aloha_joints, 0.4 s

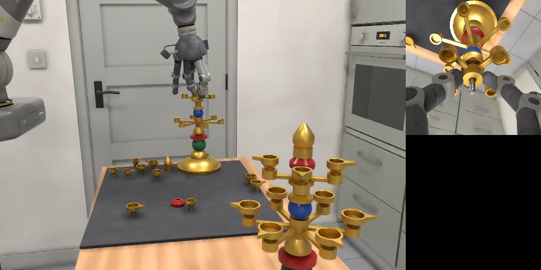R joints 17 30 39 93 -37 63 -109, 653 145 274, 15 8 -99, -49 87 0, 23, tips 0 -25 175, 30 101 174, 0 21 178, -30 95 176. Torso joints 841. Base. Camera 616 -1077 438, 4 97 -25, 100 -5 -2
[0.292, 0.525, 0.684, 1.631, -0.654, 1.104, -1.894, 0.15, 0.000, -0.025, 0.175, 0.030, 0.101, 0.174, 0.000, 0.021, 0.178, -0.030, 0.095, 0.176, 0.841, 0.000, 0.000, 0.000]

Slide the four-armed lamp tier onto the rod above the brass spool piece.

[0.291, 0.528, 0.683, 1.635, -0.654, 1.094, -1.889, 0.05, 0.000, -0.014, 0.172, 0.030, 0.100, 0.174, 0.000, 0.004, 0.171, -0.030, 0.095, 0.176, 0.841, 0.000, 0.000, 0.000]
